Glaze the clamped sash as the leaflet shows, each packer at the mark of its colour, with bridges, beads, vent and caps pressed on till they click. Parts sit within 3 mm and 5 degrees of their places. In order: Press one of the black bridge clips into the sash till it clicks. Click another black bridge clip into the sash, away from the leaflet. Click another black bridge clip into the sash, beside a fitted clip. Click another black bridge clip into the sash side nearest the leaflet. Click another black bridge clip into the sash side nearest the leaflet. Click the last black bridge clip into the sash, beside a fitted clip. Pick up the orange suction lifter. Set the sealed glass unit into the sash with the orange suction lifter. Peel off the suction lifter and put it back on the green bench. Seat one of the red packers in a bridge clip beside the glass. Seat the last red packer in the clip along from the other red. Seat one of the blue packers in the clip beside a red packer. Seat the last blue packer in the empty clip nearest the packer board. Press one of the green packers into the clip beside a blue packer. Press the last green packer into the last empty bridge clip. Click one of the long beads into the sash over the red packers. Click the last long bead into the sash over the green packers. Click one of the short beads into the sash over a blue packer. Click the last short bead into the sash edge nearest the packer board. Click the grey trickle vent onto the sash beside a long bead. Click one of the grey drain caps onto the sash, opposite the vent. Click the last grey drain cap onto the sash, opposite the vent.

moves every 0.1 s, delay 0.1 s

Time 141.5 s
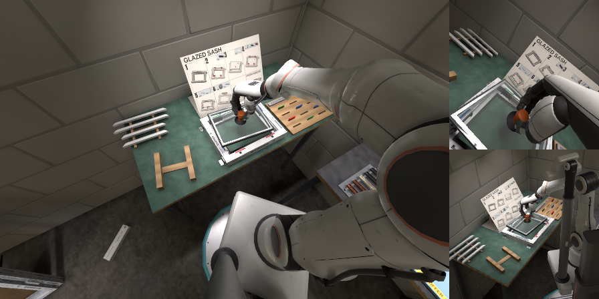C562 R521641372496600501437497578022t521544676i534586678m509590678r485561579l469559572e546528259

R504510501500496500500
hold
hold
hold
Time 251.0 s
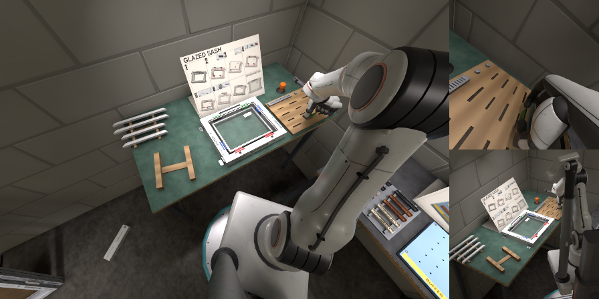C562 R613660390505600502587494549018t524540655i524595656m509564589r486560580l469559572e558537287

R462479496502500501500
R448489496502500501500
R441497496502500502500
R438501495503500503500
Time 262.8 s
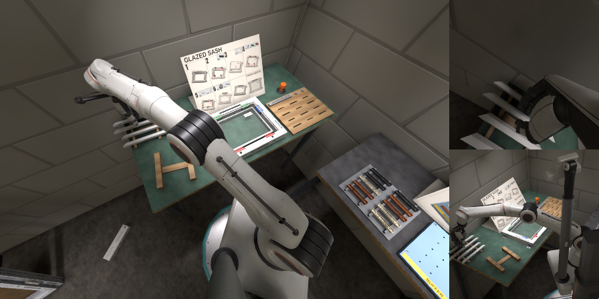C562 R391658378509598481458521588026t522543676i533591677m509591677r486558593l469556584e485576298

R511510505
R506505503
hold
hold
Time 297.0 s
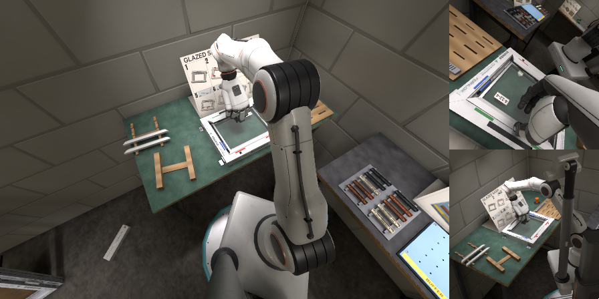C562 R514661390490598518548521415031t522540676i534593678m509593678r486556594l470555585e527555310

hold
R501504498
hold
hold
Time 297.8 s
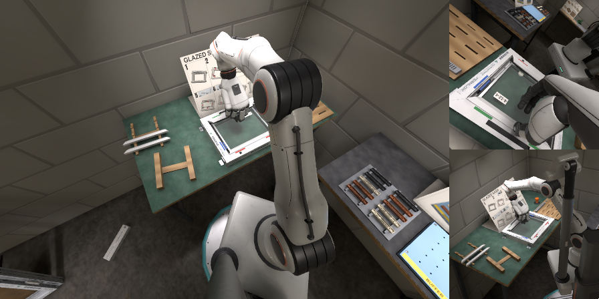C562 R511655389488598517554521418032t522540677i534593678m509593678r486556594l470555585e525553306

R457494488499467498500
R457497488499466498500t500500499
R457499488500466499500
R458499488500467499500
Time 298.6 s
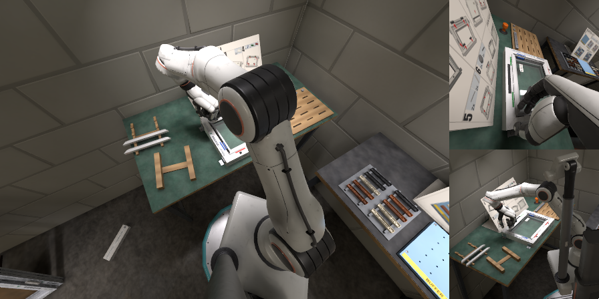C562 R473653379484599499599516506031t522540676i534592678m509593678r486556594l470555585e510549293

R457499488501466500500t500501500
R457499488501467500500
R456498488501466500500
R457498488501466500500
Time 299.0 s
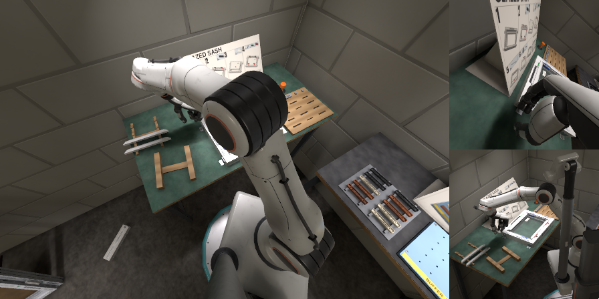C562 R454653374488599491583515554030t521541676i534592678m509593678r486556594l470555585e505547287

R456498488502466501500
R457499488502467501500
R457499488501467501500
R457498488501467501500
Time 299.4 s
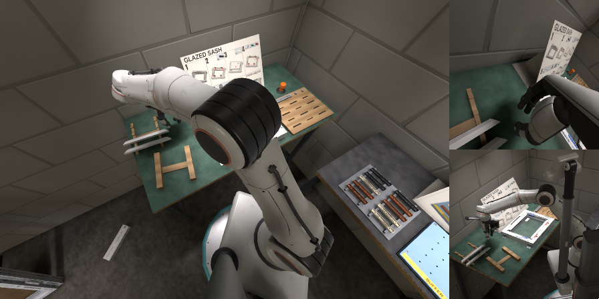C562 R435653369496599487544513589030t521541676i534592678m509593678r486556594l470555585e502547283

R456498488502466502500
R457499488502466503500
R457501488501466503500
R459504489501469502500
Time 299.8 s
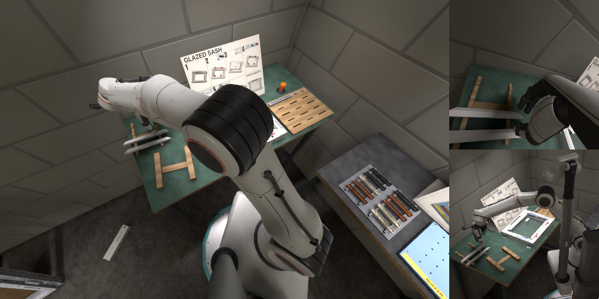C562 R415653363503599488492512599030t521541676i534592678m509593678r486556594l470555585e500548281

R470511492501477502500
R482515495501485503500
R492510498500493503500
hold
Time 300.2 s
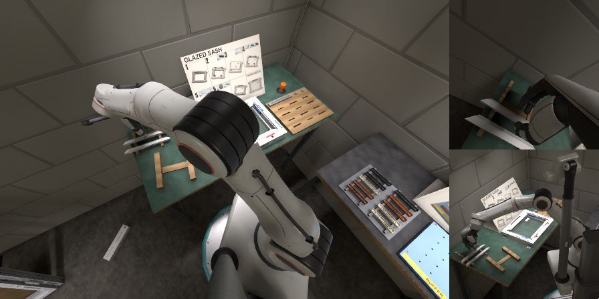C562 R404659360506599491461511591030t521541676i534592678m509593678r486556594l470555585e497551282

hold
R502500500
R501502500
R501509501498500500500
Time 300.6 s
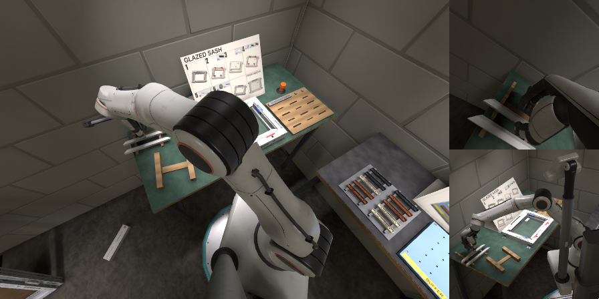C562 R403659360505599490461511591030t521541676i534592678m509593678r486556594l470555585e497551283

R500517503496500499500
R500521504496500498500
R500518503497500499500
R501510502498500500500
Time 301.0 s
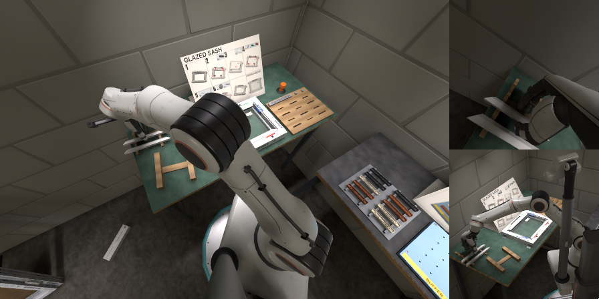C562 R403667361507599485461517591030t521541676i534592678m509593678r486556594l470555585e493556286

Rt500501500i500497500m500498500
Rt500507500i500491500m500492500
Rt500510500i500495500m500490500
Rt500505500i500494500m500495500
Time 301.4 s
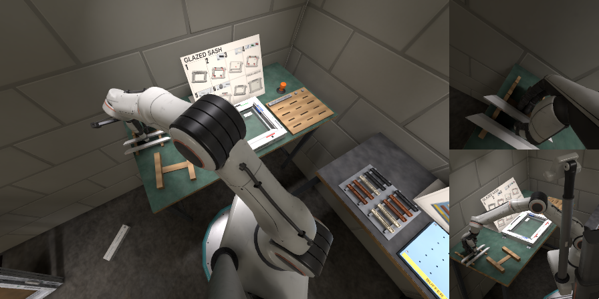C562 R403668362507598484461518590022t522544676i534587678m509588678r486556594l470555585e493556287

Rt500499500i499498500m500500499
Rt500505498i499495498m500498498r499501499l500501499
Rt501512497i499494498m499495498r500500496l500500496
Rt502516496i499493498m499494498r500500496l501500496
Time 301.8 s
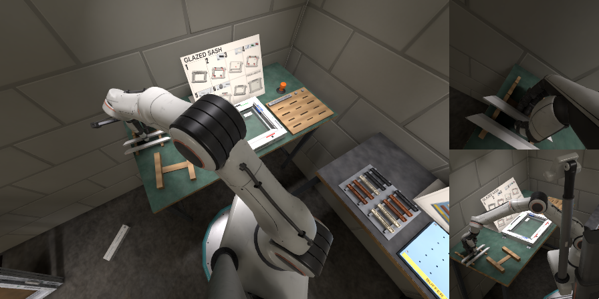C562 R403668362507598484461518590019t521545676i534585678m509586677r486557593l470556584e493556287

Rt502514496i499493498r500500496l501501496
Rt502514496i499491498m500493498r500500496l501501496
Rr500500496
Ri498491497r500501496l500501497
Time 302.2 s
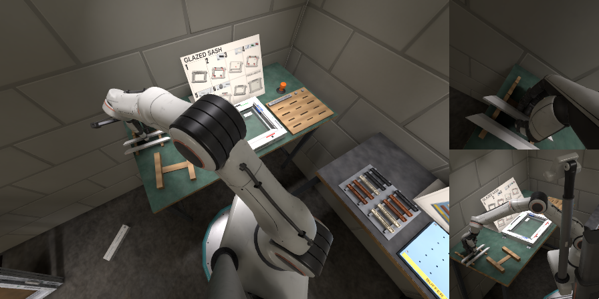C562 R403668362507598484461517590017t521547676i534585679m509586678r486557587l470557578e493556287

R501497499r500501496l500501497
R501483499
R503467499500501500500r499501497l500501497
R514460499500506500500
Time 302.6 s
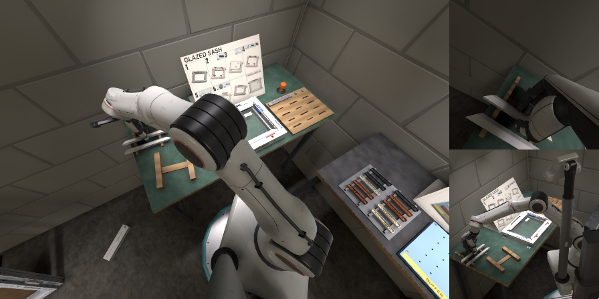C562 R403663362507598484461517591017t521546676i533585678m509585678r487557583l470558575e495554285

R529463499499512499500r499502498l500501498
R546476499498520499500
R557491498497526499500
R564499497497528499500r500502498l500501499
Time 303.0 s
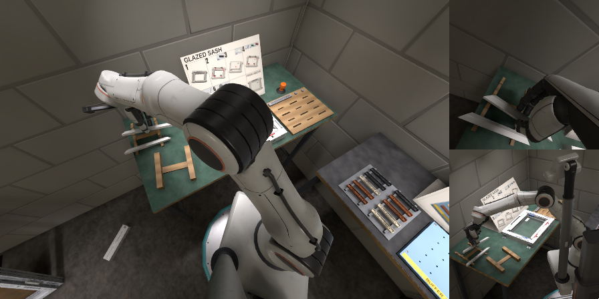C562 R418651361502598482483519597017t521546676i533585678m509585678r486559581l469559573e506544280

R566499498497529499500
R566500498497529499500
R566501497497529498500
R566501497497529498500
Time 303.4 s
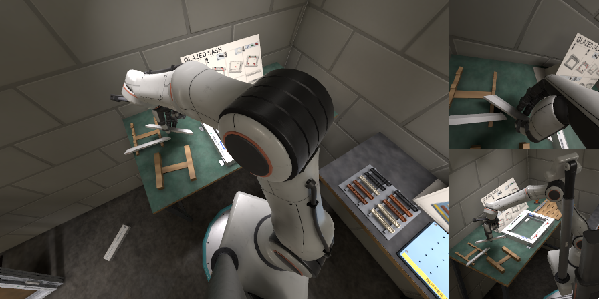C562 R445650360492597479526523594017t521546676i533585678m509585678r486561579l469560572e518536275

R565500497497529499500
R567500497498529499500
R566501496498529499500
R562504496497527499500
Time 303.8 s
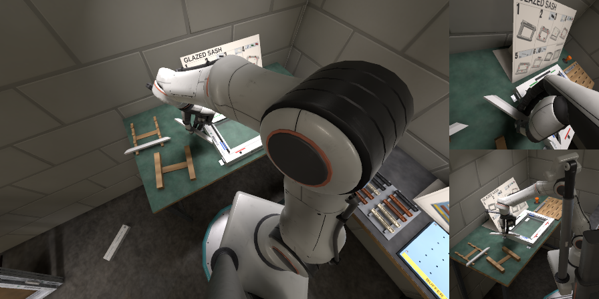C562 R473650359482597482563526573017t521546676i533585678m509585678r486561579l469560572e528532270

R556508497498525499500
R540515497499518499500
R522520498499510499500
R510515499
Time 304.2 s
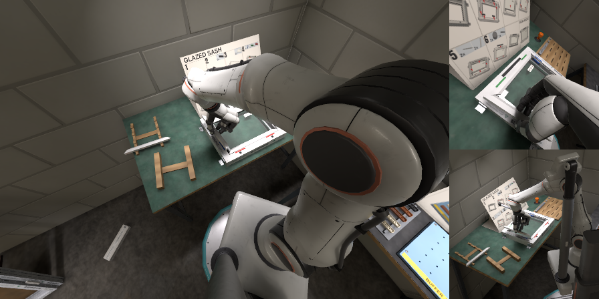C562 R493655358475596486582528549017t521546676i533585678m509585678r486561579l469560572e531531270

hold
hold
hold
hold
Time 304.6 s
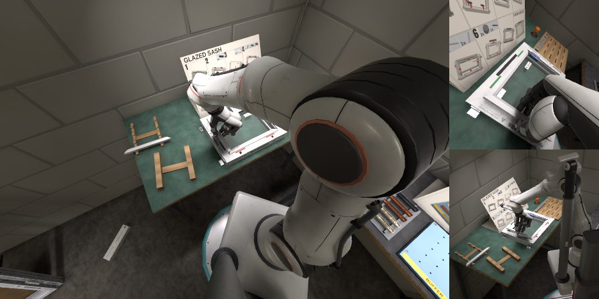C562 R494657358476596486584528548017t521546676i533585678m509585678r486561579l469560572e531531271

hold
R501500499
R501500500
hold
hold
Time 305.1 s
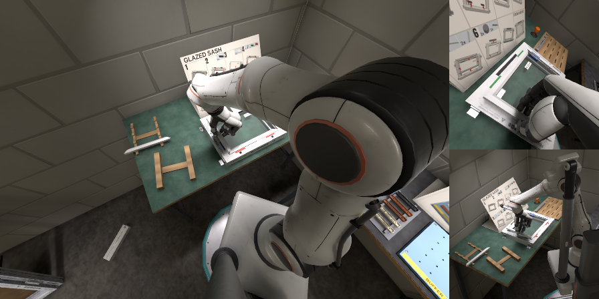C562 R494658358476596486584527548017t521546676i533585678m509585678r486561579l469560572e531532271

hold
R501503499499501500500
R500507500498501499500
R500509500
R501507500
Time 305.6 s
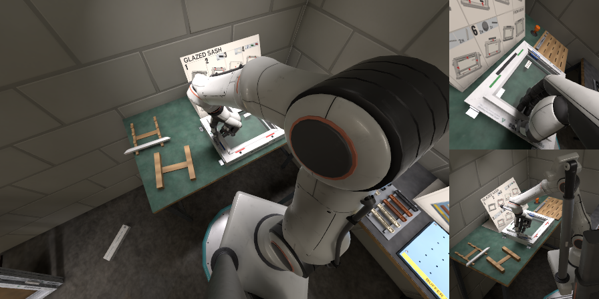C562 R494660358477596485584528546017t521546676i533585678m509585678r486561579l469560572e530533274

R504504501
R505501502
hold
hold
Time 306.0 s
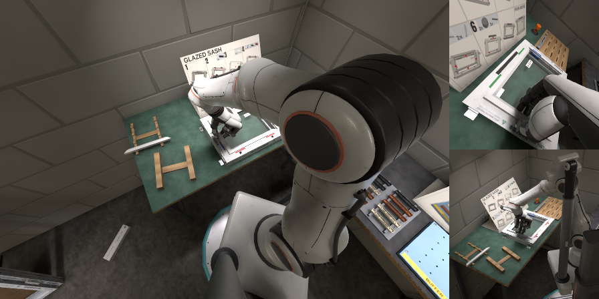C562 R495662358477596484584528546017t521546676i533584678m509585678r486561579l469560572e530533274

Rt501511497i499495498m500495498
Rt500504499i500498499m500498499
Rt500499500i500501500m500501500
R501500500t500499500i500501500m500502500
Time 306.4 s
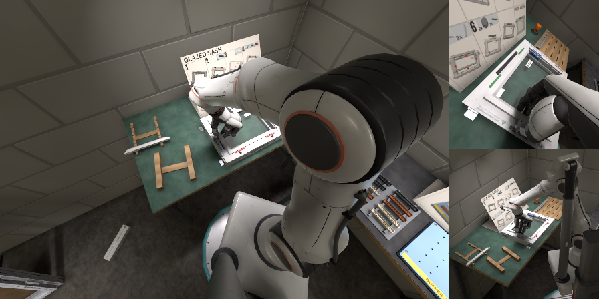C562 R495662358477596485584528546019t521544677i534585678m509585678r486561579l469560572e530533274

Rt500499500i500502500m500502500
Rt500498500i500503500m500503500
Rt500495500i500507500m500507500r500499502l500499502
Rt501495500m500506500r500496505
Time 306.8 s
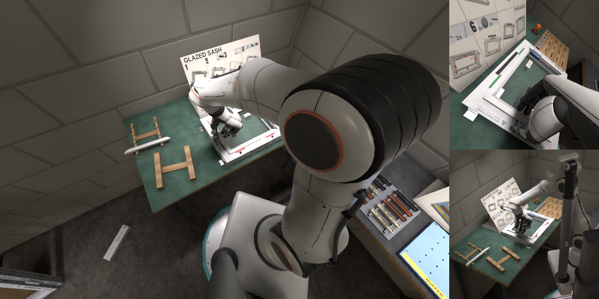C562 R495662359477596485584528546026t521541677i533588678m509589678r486560580l469560572e530533274

Ri500506500r500497509l500498506
Rt500501500r500499506l501497509
R500499499t500502500i501504501r500500503
R498494497502500499500r500500503l501501504
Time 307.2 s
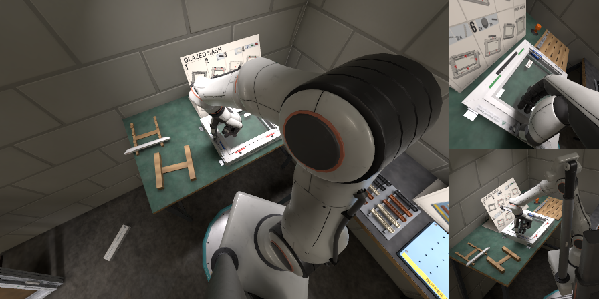C562 R495662359477596485584527546032t521539677i533592677m509593678r486558588l469556581e529533274

R496489497504500498500i501503501l501500502
R502488500503499498500i500499500r500500503l501500502
R509492504501500498500r500500503
R513497506501500498500r500500503l500499501
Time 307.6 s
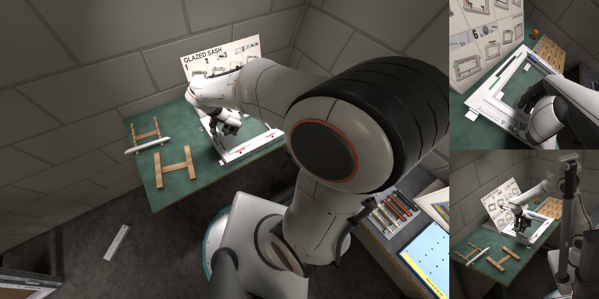C562 R496658359480597489585523548032t521540677i534594678m509593678r486557591l470556584e530532272

R512502506501500498500r500500503
R508506504
R503508501l501500500
R501508499
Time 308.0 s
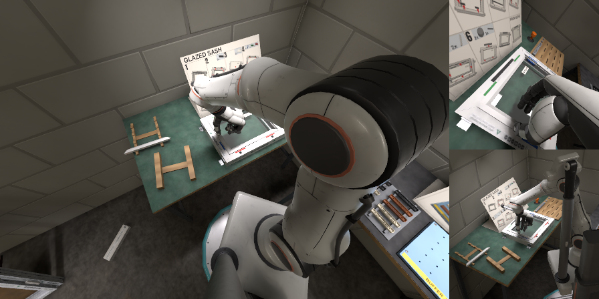C562 R499660361482598489585521548032t521540677i534594678m509593678r486557594l469556584e530532273

R501506499
hold
hold
R498490498500499499500
